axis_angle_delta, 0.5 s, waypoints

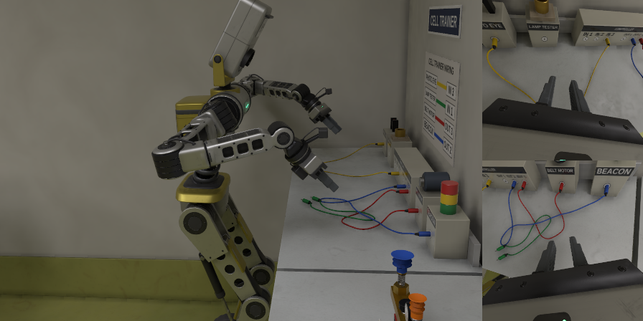R 379 -394 151, 62 25 -74, 38 -93 0, 28. L 436 288 152, 68 -24 -69, -34 -94 0, 28. Base. Camera 321 -1716 600, -13 95 -27, 99 12 -5

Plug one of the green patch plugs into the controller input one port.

right position: 0.0 0.0 0.0; rotation: 0.06 -0.98 -0.20 0.1
left position: 0.1 -0.1 0.0
base: 0.0 0.0 14.9
